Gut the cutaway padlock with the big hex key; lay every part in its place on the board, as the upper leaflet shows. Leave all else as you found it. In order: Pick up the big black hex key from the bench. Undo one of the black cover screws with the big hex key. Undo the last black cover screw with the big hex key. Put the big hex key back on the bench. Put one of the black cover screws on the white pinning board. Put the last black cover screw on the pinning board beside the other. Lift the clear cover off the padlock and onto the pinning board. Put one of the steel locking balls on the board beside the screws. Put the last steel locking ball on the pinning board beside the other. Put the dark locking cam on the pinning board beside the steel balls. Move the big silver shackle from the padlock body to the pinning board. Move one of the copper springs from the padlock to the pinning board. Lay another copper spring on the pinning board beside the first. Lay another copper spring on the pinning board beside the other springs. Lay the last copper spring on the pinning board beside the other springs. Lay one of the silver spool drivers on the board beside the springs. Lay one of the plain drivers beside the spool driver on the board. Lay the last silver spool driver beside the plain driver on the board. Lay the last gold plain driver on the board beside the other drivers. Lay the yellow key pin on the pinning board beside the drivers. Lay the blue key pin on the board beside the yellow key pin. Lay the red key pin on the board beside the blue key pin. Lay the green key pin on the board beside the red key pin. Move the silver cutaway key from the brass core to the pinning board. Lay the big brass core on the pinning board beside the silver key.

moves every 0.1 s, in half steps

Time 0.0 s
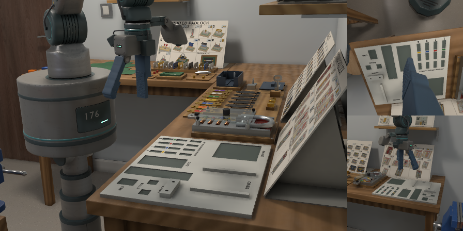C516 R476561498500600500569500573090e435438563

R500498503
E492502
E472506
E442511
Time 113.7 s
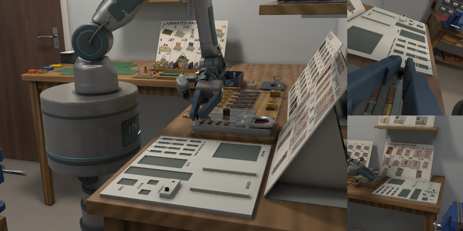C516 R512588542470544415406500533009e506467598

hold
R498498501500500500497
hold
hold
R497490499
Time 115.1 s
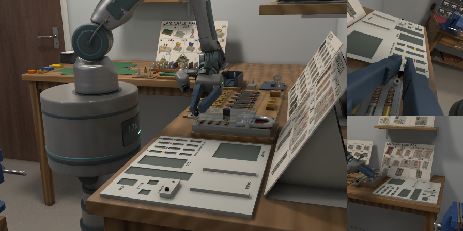C516 R512583542470544415406500533009e503463598

R487490462500504500500
R475482426500510500500
R471486409498512501500
R476496411496514501500
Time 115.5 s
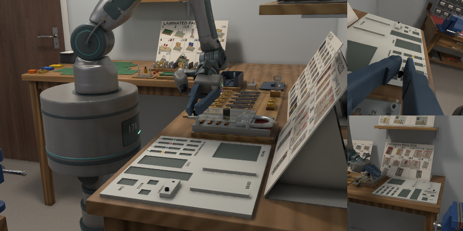C516 R508581529465544417408499538009e501462588

R478500412496516501500
R479502411496514500500
R477502412496514500500
R478502412496514502500
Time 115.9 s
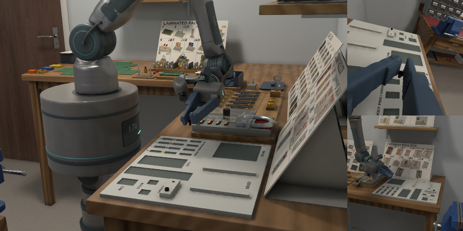C516 R504582510455542421413500549009e500465573

R480502413496514502500
R480504412496514500500
R479504412498514501500
R478502413498514501500
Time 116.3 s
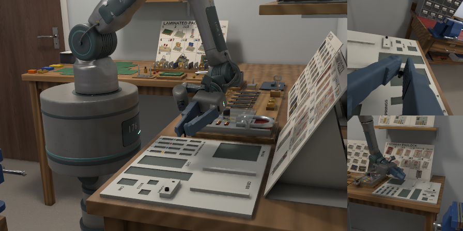C516 R499583491446540426419499559009e499471559

R478502413496514501500
R481502413496514501500
R480502414497514502500
R480502415497512503500
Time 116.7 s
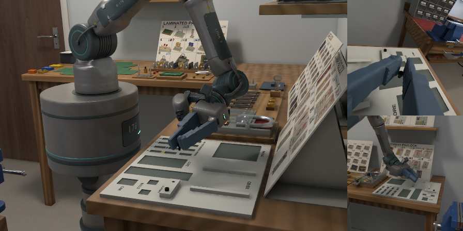C516 R495584471437538432427499568009e496478547

R481506418497512503500
R485512427496514501500
R491524450496512501500
R495530473497506503500
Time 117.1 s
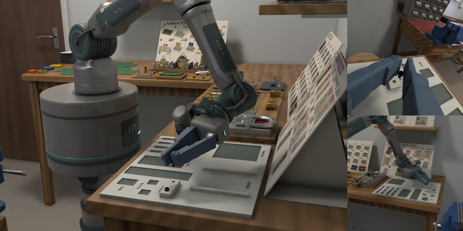C516 R491588456430536439434499575009e495488536

R498520490497502503500
hold
hold
hold
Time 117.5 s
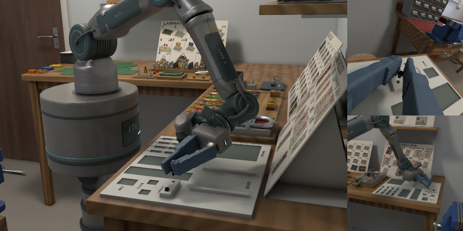C516 R491591454429534439435499576009e496492534

hold
hold
R502498504
hold
hold
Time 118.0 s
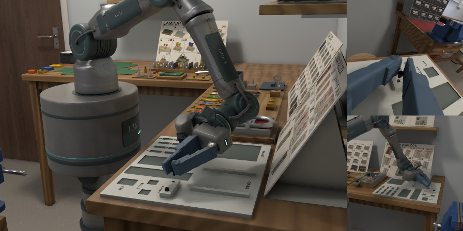C516 R492591454429534439435499576009e496492535

hold
R497508503
R497518503
R497514503
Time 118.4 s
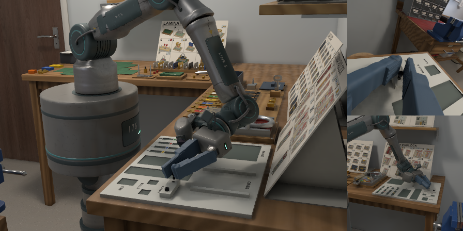C516 R491594454429534439435499576009e497494534

hold
hold
hold
R500500503
R499504501
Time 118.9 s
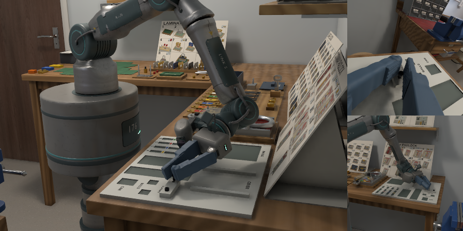C516 R491594455429534439435499576009e497495534

R499506501
R497504503
R499504501
hold
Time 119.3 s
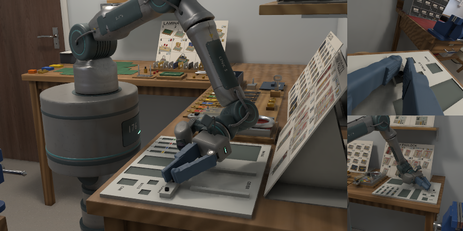C516 R491596454429534439435499576009e497496533

hold
R500496503499500499505
hold
hold
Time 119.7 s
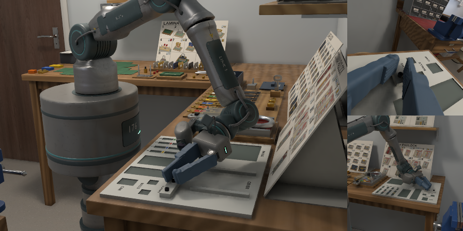C516 R491596454429534439435500576014e497496534

hold
hold
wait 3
R497496503
R497486503
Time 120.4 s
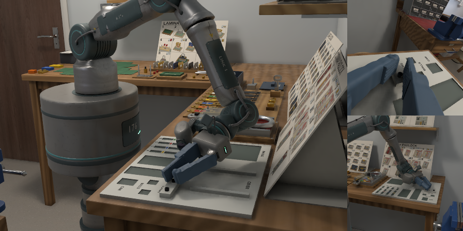C516 R491595455429534439435500576014e497496534

R497474503
R496468505
R496470505
R499480504
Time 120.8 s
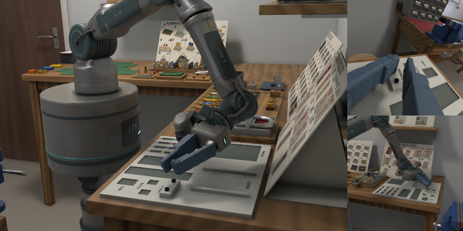C516 R491590455429534439435500576014e496491535

hold
hold
hold
R506488548512514484523
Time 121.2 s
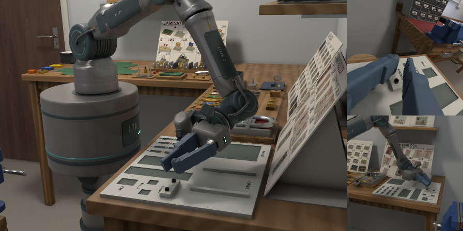C516 R491590456428536440436500577014e496491535

R515480593525530466500
R520472613528536458500
R520476613528536456500
R521476610525536454500
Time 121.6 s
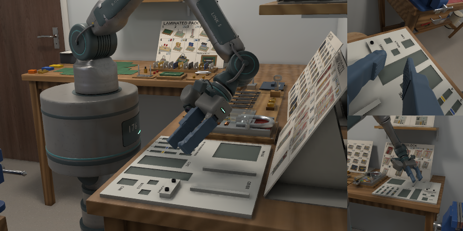C516 R496585479433567468457501590037e491474544

R525474609522538453500
R528476610517538451500
R531478609513540452500
R536480603510550457500
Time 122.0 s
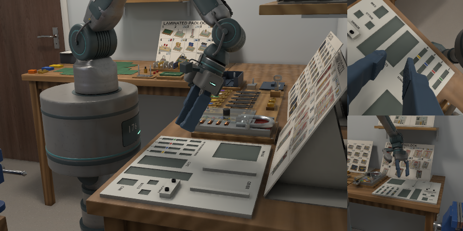C516 R502580502454589492485501599037e481459553

R542484596505562462500
R548490589501574470500
R552492585499584478500
R556494580497588482500
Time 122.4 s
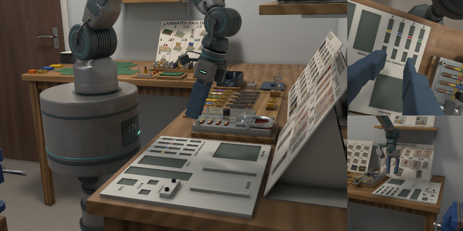C516 R513578520474596511541501591037e476452559

R558498577494590483500
R558498578490590485500
R559496576489588489500
R559498575488588489500
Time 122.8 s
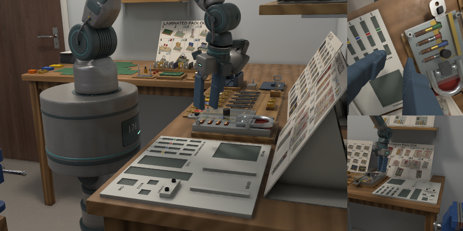C516 R526578536492599513589501546037e475448566

R558498573487588491500
R556498572485588495500
R553500569484586498500
R544510557488570499500
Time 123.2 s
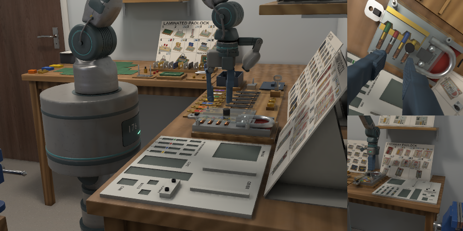C516 R538579551499600503599501484037e476446576

R532520541492552499500
R515516521496528499500
R502504508
hold
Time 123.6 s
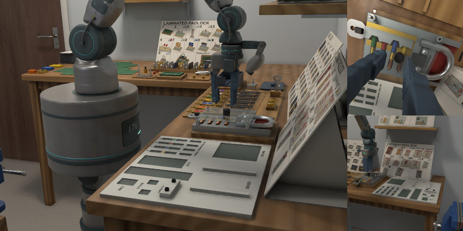C516 R541582555500600500594500467037e480447579

hold
R498498501500500500500
hold
R498506501
R498520501
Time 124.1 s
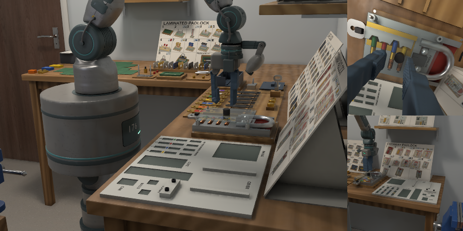C516 R541582555500600500594500467037e480448579

R498532501
R498534501
R499526503
hold
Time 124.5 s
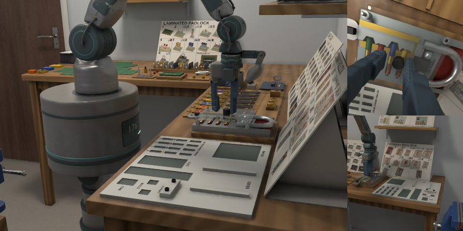C516 R541589555500600500594500467037e484451577

R498500501
hold
hold
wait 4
R497498499500500500464
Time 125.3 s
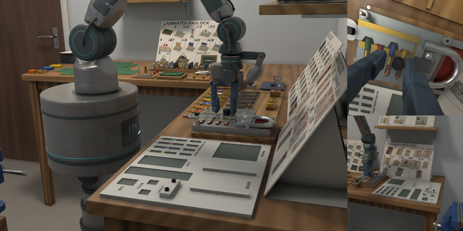C516 R541590555500600500594500467037e485451577

hold
R498498501
hold
hold
hold
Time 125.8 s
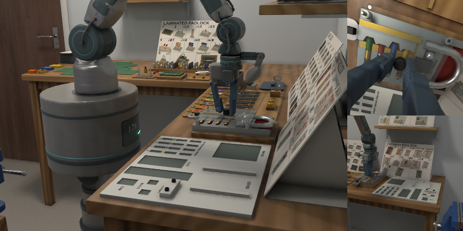C516 R541590555500600500594501467021e485451577

hold
hold
R502482499
R502468499
R502460499
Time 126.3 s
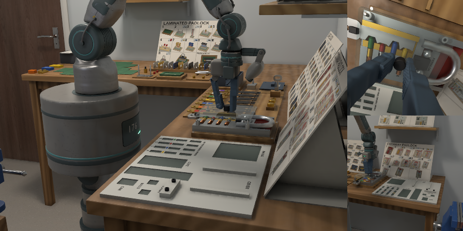C516 R541586555500600500594500467021e483450578

R498464501
R496476501
hold
hold
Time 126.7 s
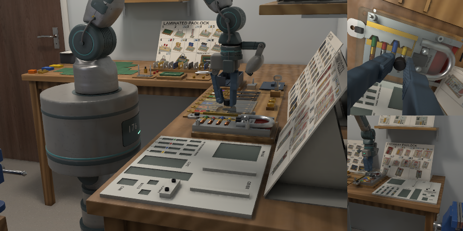C516 R541582555500600500594500467021e480448579

hold
R493484473500486500500
R488476441500470500500
R484484417500462500500
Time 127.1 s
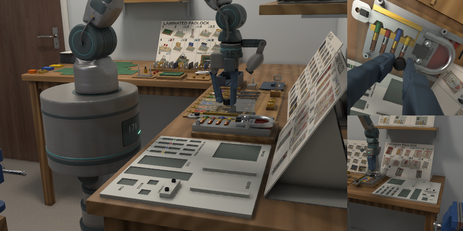C516 R540580546500600501598500481021e479447576

R484498407500456500500
R482504404498454500500
R481504403498452500500
R482504403498452500500
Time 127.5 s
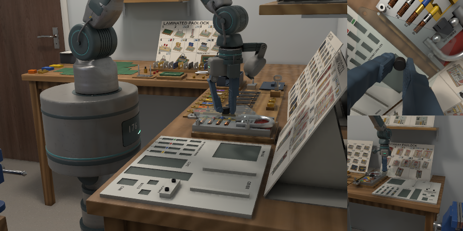C516 R536581525500600501599500517021e478451566

R483504403498452500500
R483504404498452500500
R483504404498454499500
R483504403498454499500
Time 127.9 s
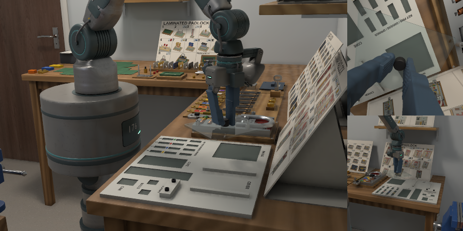C516 R532583503500600501586499550021e478456555

R481502404498452499500
R482502404497452501500
R481504405497454500500
R483504406497454500500
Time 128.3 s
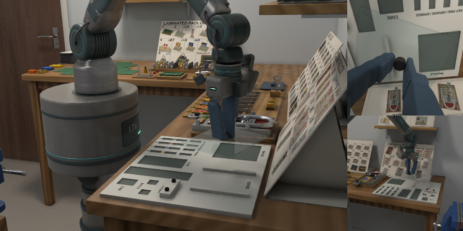C516 R528584482500600501563499578021e478464543

R483504407497452500500
R484510410497454500500
R486520420499458498500
R490536452500474500500
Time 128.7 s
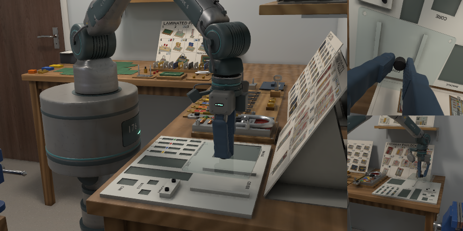C516 R525589463500600501534499594021e477474531

R495546482498492501500
R500530500
hold
R499494503
